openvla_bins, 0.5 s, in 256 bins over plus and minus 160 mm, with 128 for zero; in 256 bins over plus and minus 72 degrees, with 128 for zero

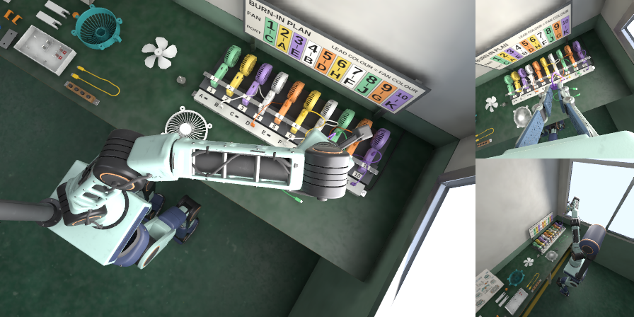R 196 -33 758, 23 -19 95, 76 65 -5, 15. Base. Camera 1232, -1 -20 -98

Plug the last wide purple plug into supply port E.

128 128 128 128 128 128 1 128 128 128
